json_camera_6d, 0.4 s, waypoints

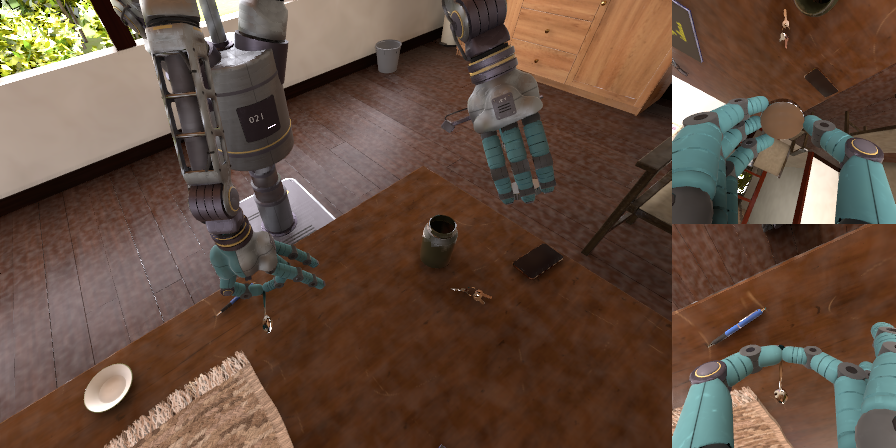R -195 182 892, 13 66 74, 95 -28 9, 0, tips 0 -17 208, 37 148 219, 0 8 210, -37 148 219. L 408 -91 703, 41 86 29, 36 -45 82, 69, tips 0 47 232, 37 -38 232, 0 -50 235, -37 -31 231. Camera 812, -8 -67 -74
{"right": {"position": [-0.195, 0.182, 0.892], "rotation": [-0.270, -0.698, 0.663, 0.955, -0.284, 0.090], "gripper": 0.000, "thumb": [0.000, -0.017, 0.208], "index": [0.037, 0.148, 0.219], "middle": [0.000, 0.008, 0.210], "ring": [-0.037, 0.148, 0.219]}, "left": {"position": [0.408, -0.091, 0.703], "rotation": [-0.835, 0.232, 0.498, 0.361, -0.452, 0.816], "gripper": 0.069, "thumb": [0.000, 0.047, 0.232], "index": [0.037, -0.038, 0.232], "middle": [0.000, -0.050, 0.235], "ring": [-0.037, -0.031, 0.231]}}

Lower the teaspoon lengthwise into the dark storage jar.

{"right": {"position": [-0.148, 0.116, 0.827], "rotation": [0.062, -0.759, 0.648, 0.915, -0.217, -0.341], "gripper": 0.000, "thumb": [0.000, -0.014, 0.206], "index": [0.037, 0.148, 0.219], "middle": [0.000, 0.005, 0.209], "ring": [-0.037, 0.148, 0.219]}, "left": {"position": [0.408, -0.091, 0.703], "rotation": [-0.835, 0.233, 0.498, 0.360, -0.452, 0.816], "gripper": 0.054, "thumb": [0.000, 0.026, 0.227], "index": [0.037, -0.027, 0.229], "middle": [0.000, -0.026, 0.229], "ring": [-0.037, -0.030, 0.231]}}
